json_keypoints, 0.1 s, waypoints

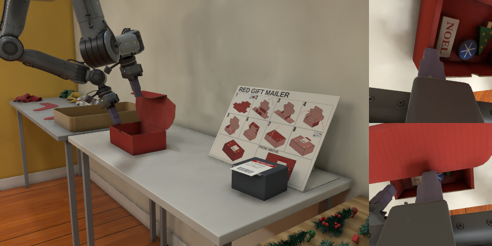R 358 -21 227, 30 0 -95, -2 -100 0, 0. L 317 110 95, 25 -31 -92, -1 -95 32, 0. Base. Camera -269 -1239 392, 57 80 -21, 82 -58 0
{"right": {"points": [322.7, -20.4, 342.0, 358.6, -10.8, 227.4, 358.3, -30.7, 227.4]}, "left": {"points": [287.1, 146.5, 205.6, 316.9, 100.0, 98.6, 317.1, 119.0, 92.3]}, "base": [0.0, 0.0, 0.000]}

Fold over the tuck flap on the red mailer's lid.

{"right": {"points": [336.2, -20.7, 311.7, 371.9, -11.3, 197.1, 371.3, -31.3, 197.0]}, "left": {"points": [288.3, 146.4, 198.4, 317.3, 100.4, 90.9, 317.7, 119.8, 84.7]}, "base": [0.0, -0.1, 0.000]}
